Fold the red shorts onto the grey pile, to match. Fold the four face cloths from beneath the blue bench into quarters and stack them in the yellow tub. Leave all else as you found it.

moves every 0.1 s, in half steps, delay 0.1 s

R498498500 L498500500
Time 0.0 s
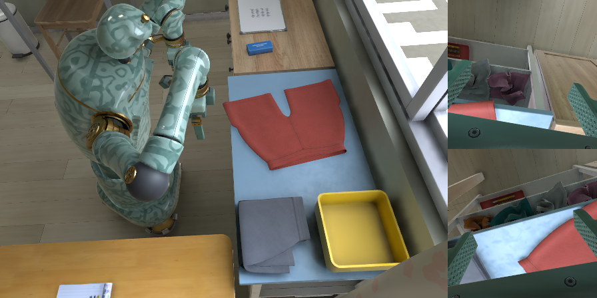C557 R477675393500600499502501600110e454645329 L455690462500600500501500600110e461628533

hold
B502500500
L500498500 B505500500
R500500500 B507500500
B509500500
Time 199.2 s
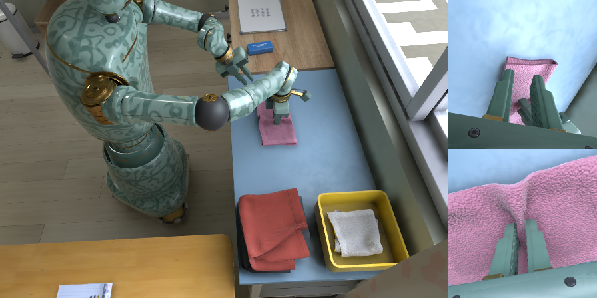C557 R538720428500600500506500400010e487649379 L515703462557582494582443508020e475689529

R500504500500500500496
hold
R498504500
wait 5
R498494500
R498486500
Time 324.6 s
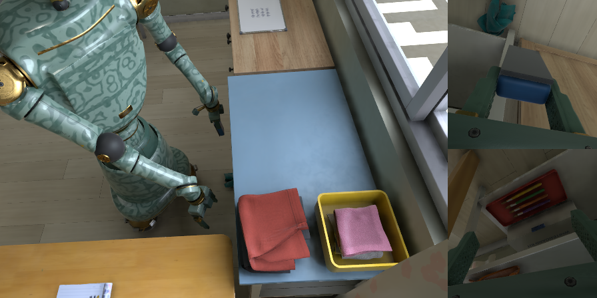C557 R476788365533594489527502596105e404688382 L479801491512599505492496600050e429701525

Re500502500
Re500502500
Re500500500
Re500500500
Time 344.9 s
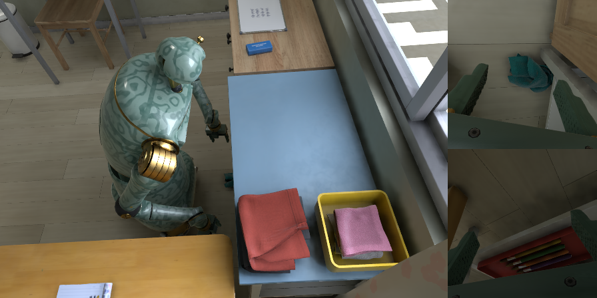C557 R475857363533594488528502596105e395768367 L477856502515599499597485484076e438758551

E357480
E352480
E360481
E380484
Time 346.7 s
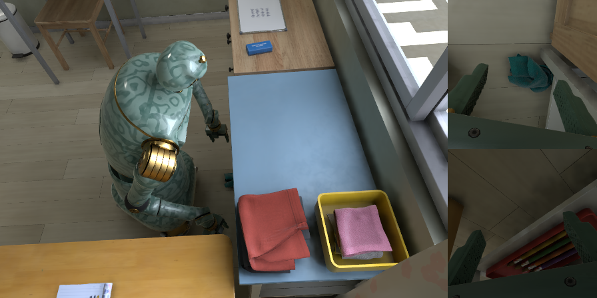C557 R483862364534593487549494587089e403773375 L477856502515599499597485484076e438758551

R543520508511536494500
R543520508511536494492e547516526
R544522510511536494500e549516513
R545520508509534495492e549514506
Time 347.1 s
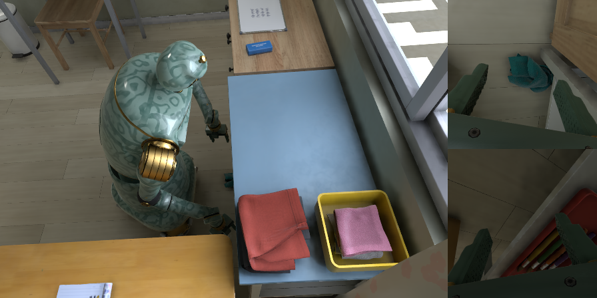C557 R492867366535593486569485570073e413777383 L477856502515599499597485484076e438758551

R548516504509536495500e549514508
R551512501509536495492e553512513
R551510501509536495500e556510514
R552508503509536495492e556506510
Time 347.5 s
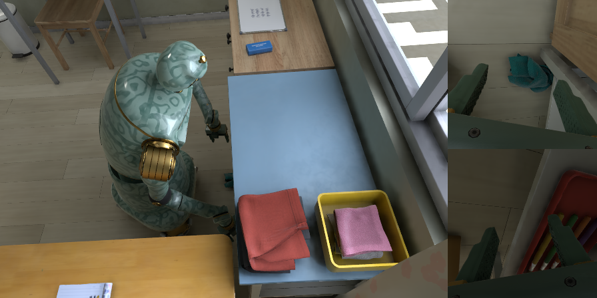C557 R502871367534592484584478549057e423780384 L477856502515599499597485484076e438759551

R551508501509536495500e560504513
R553508500509536495491e564502518
R554508502509536497500e566500519
R549508502509534497500
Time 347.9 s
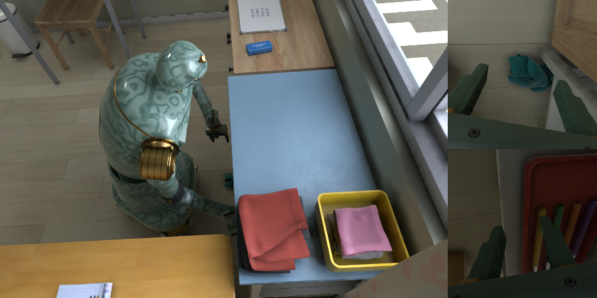C557 R513873367533592481593471524040e436780387 L477856502515599499597485484076e438758551

R532504501506522498500
hold
hold
hold
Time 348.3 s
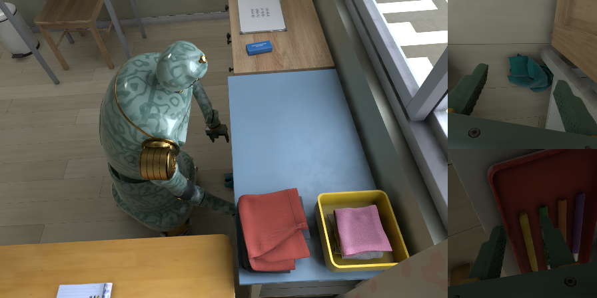C557 R520874367531593480595469507040e445780389 L477856502515599499597485484076e438759551

hold
R498498501
R494498500 L494498500 B502500500
R487498500 L487498500 B506500500
R485500501 L485500501 B508500500
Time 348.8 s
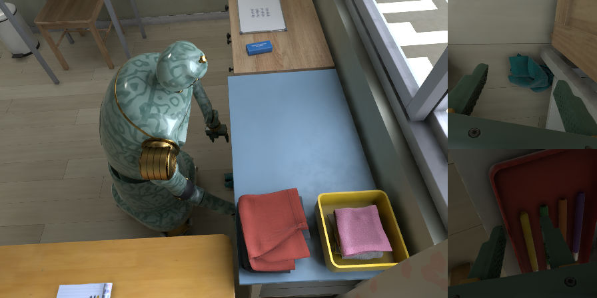C557 R519874367532593480595469507040e445780389 L476856502515599499597485484076e438758551

R485502501 L487500500 B508500501
L489500500
hold
hold
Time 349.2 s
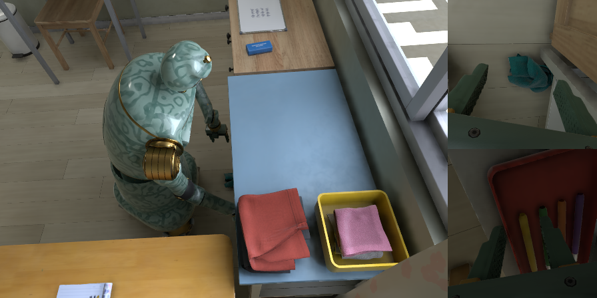C557 R520874367531593480595469508040e445780390 L477856502515599499598485484076e439758551

hold
R500500500500500500492
R502504493501500504500
R504508488504502505500
R507510483505502507492
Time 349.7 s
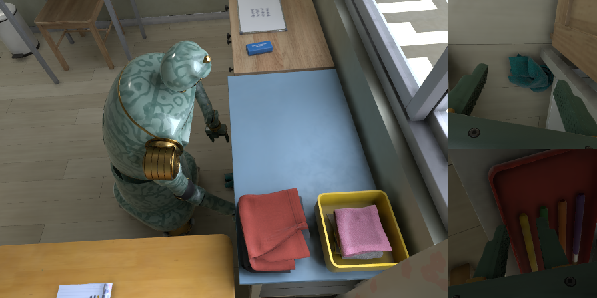C557 R520875367531593480595470507032e446780389 L476856502515599499598485484076e439758551

R505510483505502507500
R506512487505502509500
R504514492503502509500
R506514492503500509500
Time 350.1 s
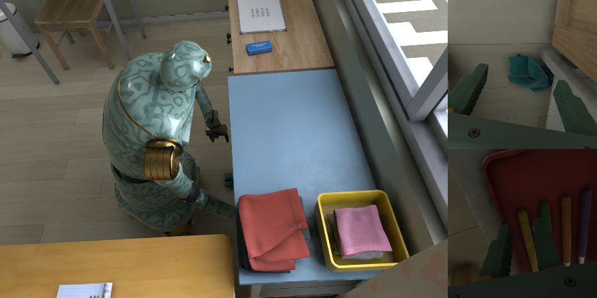C557 R521877364525595483597475505024e451780386 L476856502515599499598485484076e439758551

R504514492503500509500
R504510494503500508497
R501508497500500506500
R501508496
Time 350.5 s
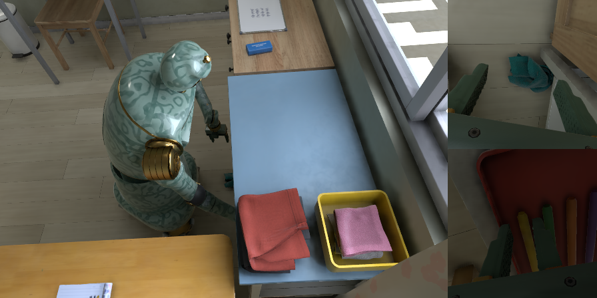C557 R522880363519597485598481504023e458780383 L476856502515599499598485484076e439758551

R501510496499500503500
hold
hold
hold
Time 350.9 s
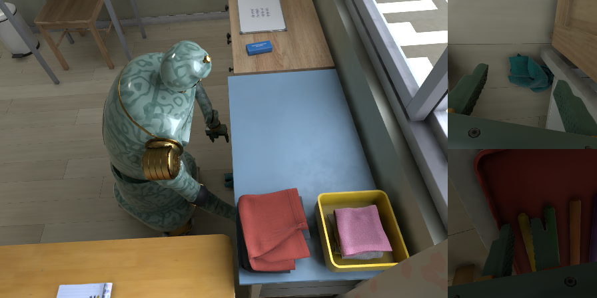C557 R522882362517597485599484504021e461779382 L476856502515599499598485484076e439758551

R501504502
R502508499
hold
hold
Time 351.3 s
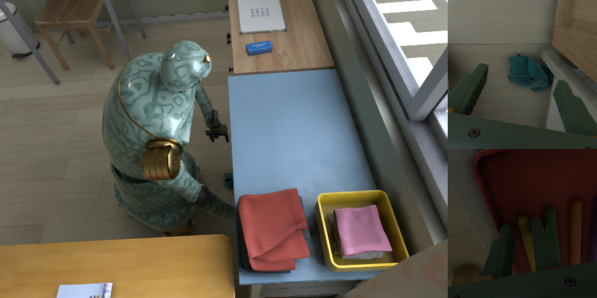C557 R523883362517597485599484504021e462779381 L476856502515599499598485484076e439758551

hold
R500500500
R500504500
hold
R500500500
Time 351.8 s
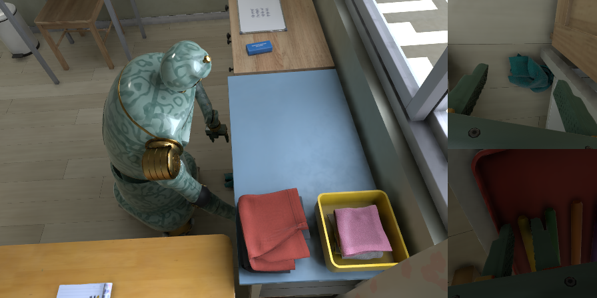C557 R523883362517597485599484504021e463779380 L476856502515599499598485484076e439758551

hold
hold
R500502500
R500504500
hold
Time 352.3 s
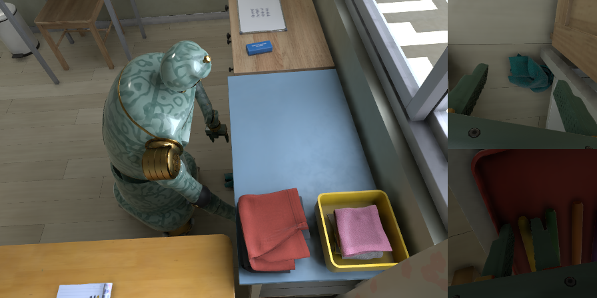C557 R523884362517597485599484504021e463779380 L476856502515599499598485484076e439758551

hold
hold
hold
R500502500
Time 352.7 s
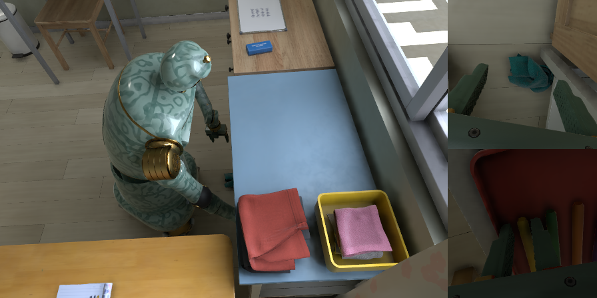C557 R523884362517597485599484504021e464779380 L476856502515599499598485484076e439758551

hold
R500502500
hold
hold
R500502500
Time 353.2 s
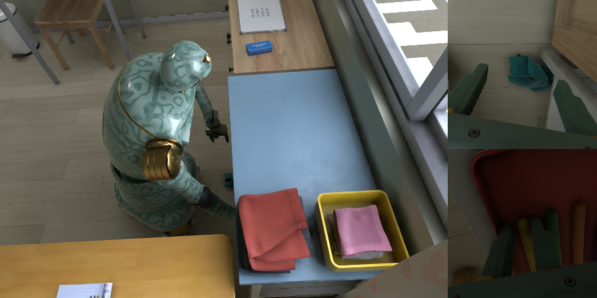C557 R523885362517597485599484504021e465778379 L476856502515599499598485484076e439758551

R500504500
hold
hold
R500502500500502500479
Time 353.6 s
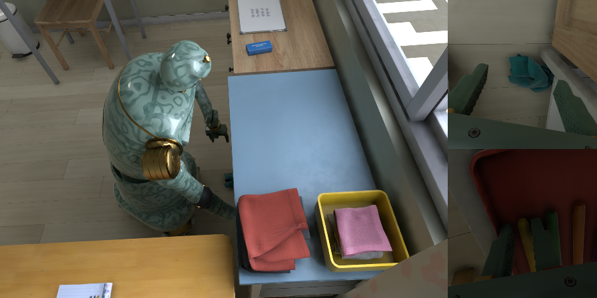C557 R523885362517597485599484504021e465778379 L476856502515599499597485484076e439758551

hold
hold
R500500500
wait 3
R500494500
